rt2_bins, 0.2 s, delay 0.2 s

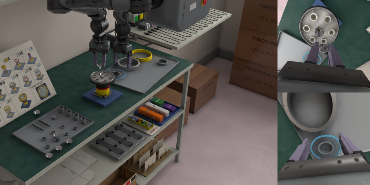R 409 -166 66, -1 0 -100, -100 2 1, 84. L 370 79 174, 0 0 -100, 89 46 0, 30. Base. Camera -791 1467 1125, 47 -71 -53, -82 -57 4

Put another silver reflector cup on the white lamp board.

0 128 128 128 128 128 128 28 128 128 121 128 128 128 183 128 128 128
